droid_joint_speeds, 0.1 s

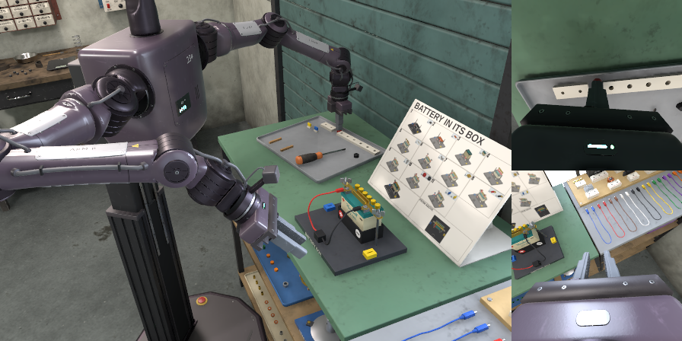R joints 43 98 -48 130 -39 -12 -76, 494 -314 267, 68 19 -71, 27 -96 0, 26. L joints 80 67 -122 47 -55 23 -63, 410 655 27, 0 1 -100, 62 -78 -1, 0. Torso joints 839. Base. Camera 660 -906 814, -32 79 -52, 94 32 -8

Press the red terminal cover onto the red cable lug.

[0.00, 0.00, 0.00, 0.00, 0.00, 0.00, 0.00, 0.77, 0.05, 0.13, 0.04, 0.23, -0.01, -0.14, 0.04, 1.00, 0.000, 0.000, 0.000, 0.00]
